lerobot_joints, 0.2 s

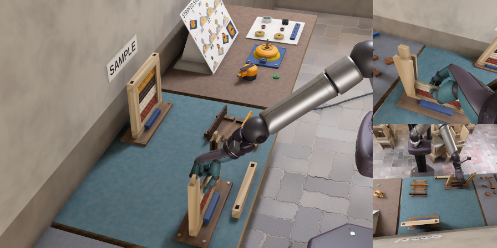R joints -60 44 -25 84 8 11 54, 563 459 970, 6 45 -89, 100 -6 4, 5, tips 14 37 124, 24 56 125, 7 57 124, -10 40 61, -21 38 54. Torso joints 668. Base. Camera 221 1467 1999, 29 -75 -60, -94 -34 -2
{"j1.pos": -60.4, "j2.pos": 43.9, "j3.pos": -25.5, "j4.pos": 83.6, "j5.pos": 7.6, "j6.pos": 11.2, "j7.pos": 53.7, "grip.pos": 5, "thumb_x.pos": 14.5, "thumb_y.pos": 36.8, "thumb_z.pos": 123.5, "index_x.pos": 23.7, "index_y.pos": 55.9, "index_z.pos": 125.3, "middle_x.pos": 6.5, "middle_y.pos": 57.1, "middle_z.pos": 124.5, "ring_x.pos": -10.0, "ring_y.pos": 40.3, "ring_z.pos": 60.8, "little_x.pos": -20.6, "little_y.pos": 38.0, "little_z.pos": 54.4, "t1.pos": 667.5, "forward.pos": 0.0, "left.pos": 0.0, "turn_left.pos": 0.0}

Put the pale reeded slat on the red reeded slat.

{"j1.pos": -60.5, "j2.pos": 44.2, "j3.pos": -25.5, "j4.pos": 83.7, "j5.pos": 7.7, "j6.pos": 10.8, "j7.pos": 53.9, "grip.pos": 0, "thumb_x.pos": 16.9, "thumb_y.pos": 54.2, "thumb_z.pos": 117.1, "index_x.pos": 21.8, "index_y.pos": 46.6, "index_z.pos": 121.7, "middle_x.pos": 5.5, "middle_y.pos": 50.5, "middle_z.pos": 121.4, "ring_x.pos": -10.2, "ring_y.pos": 40.5, "ring_z.pos": 61.1, "little_x.pos": -20.1, "little_y.pos": 37.9, "little_z.pos": 54.3, "t1.pos": 667.6, "forward.pos": 0.1, "left.pos": 0.1, "turn_left.pos": 0.0}
